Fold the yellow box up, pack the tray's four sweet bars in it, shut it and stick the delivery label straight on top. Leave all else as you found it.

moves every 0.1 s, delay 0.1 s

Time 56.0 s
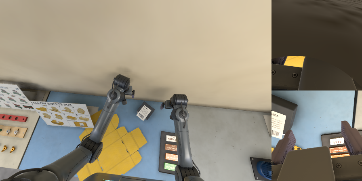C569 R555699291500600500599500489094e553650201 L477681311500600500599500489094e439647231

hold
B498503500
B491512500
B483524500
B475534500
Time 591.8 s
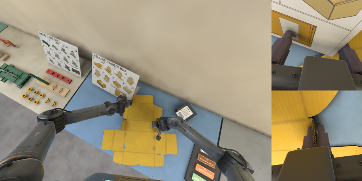C569 R541734263489599504599511495008e606637216 L480727318510584554595508469094e406629260

L484506511500496501500
hold
hold
hold
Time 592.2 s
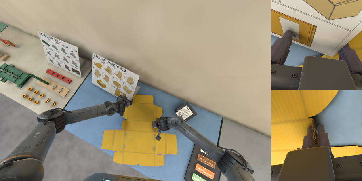C569 R541734263489599504599511495008e606637216 L480727318510584554595508470094e406630260

L484505510
hold
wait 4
R515505488
hold
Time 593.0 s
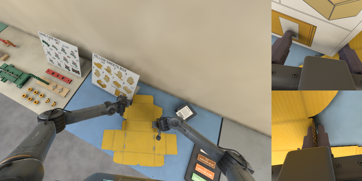C569 R541734263489599504599511495008e606637216 L481727318510584553595508470094e406630260

hold
hold
R516505489
hold
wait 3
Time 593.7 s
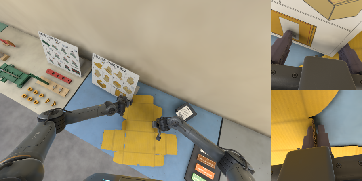C569 R541734263489599504599511495008e606637216 L481727318510584554595508470094e406630260

hold
hold
hold
hold
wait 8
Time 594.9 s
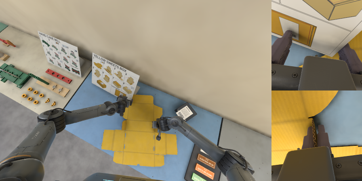C569 R541734263489599504599511495008e606637216 L480727318510584554595508470094e406630260

hold
hold
hold
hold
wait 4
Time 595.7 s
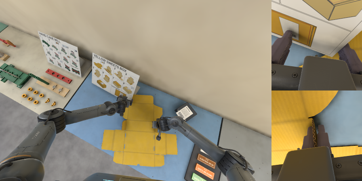C569 R541734263489599504599511495008e606637216 L481727318509584554595509470094e406630260

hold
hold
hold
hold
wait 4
